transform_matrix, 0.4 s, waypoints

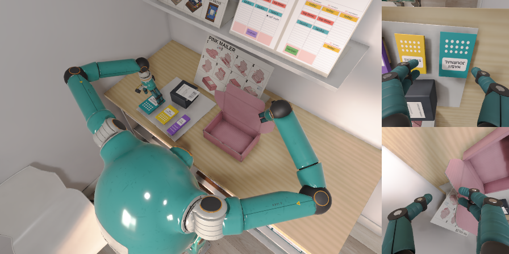R 572 -147 254, 47 25 -84, -75 61 -24, 50, tips 0 -34 145, 12 33 147, -12 33 147. L 388 461 100, 0 -2 -100, 3 100 -2, 103, tips 0 61 146, 12 -59 146, -12 -59 146. Base. Camera -91 -382 1190, 35 42 -84, 66 -74 -9
right matrix: -0.455 -0.755 0.472 0.572 -0.751 0.610 0.252 -0.147 -0.478 -0.240 -0.845 0.254; gripper: 0.050; thumb: 0.000 -0.034 0.145; index: 0.012 0.033 0.147; middle: -0.012 0.033 0.147
left matrix: -1.000 0.030 -0.001 0.388 0.030 0.999 -0.020 0.461 0.001 -0.020 -1.000 0.100; gripper: 0.103; thumb: 0.000 0.061 0.146; index: 0.012 -0.059 0.146; middle: -0.012 -0.059 0.146
base: 0.000 0.000 0.000

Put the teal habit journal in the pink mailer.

right matrix: -0.444 -0.760 0.475 0.574 -0.757 0.602 0.254 -0.147 -0.479 -0.247 -0.842 0.254; gripper: 0.051; thumb: 0.000 -0.035 0.145
left matrix: -1.000 0.028 -0.005 0.382 0.028 1.000 -0.002 0.489 0.005 -0.003 -1.000 0.081; index: 0.012 -0.059 0.147; middle: -0.012 -0.059 0.147
